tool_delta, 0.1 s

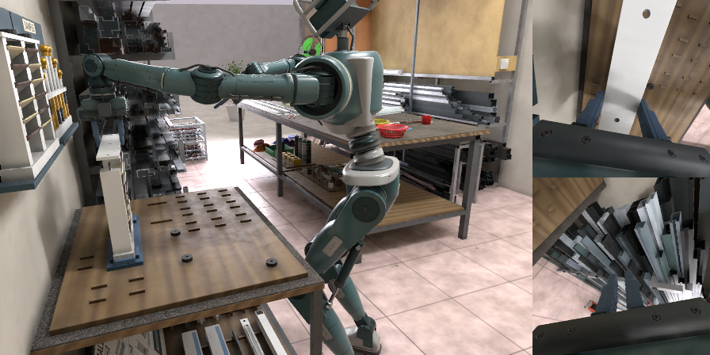R -214 178 1592, -81 57 15, -56 -82 11, 13. L -452 218 1086, 0 100 0, 94 1 33, 52. Base. Camera 532, -1 30 95, 100 3 0

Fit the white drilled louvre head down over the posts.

R500500500 L500500506500500500488 B500500500
